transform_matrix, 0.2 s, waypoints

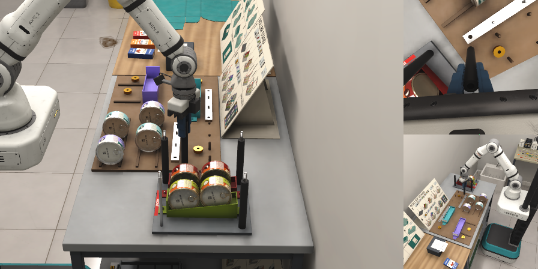R 569 17 126, 0 0 -100, 47 88 0, 18. Base. Camera 616 -1439 1044, 0 84 -54, 100 0 1
matrix: -0.883 0.469 -0.003 0.569 0.469 0.883 -0.001 0.017 0.002 -0.002 -1.000 0.126; gripper: 0.018
base: 0.000 0.000 0.000

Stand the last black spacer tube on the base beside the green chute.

matrix: -0.883 0.469 -0.001 0.569 0.469 0.883 -0.001 0.015 0.000 -0.001 -1.000 0.162; gripper: 0.011
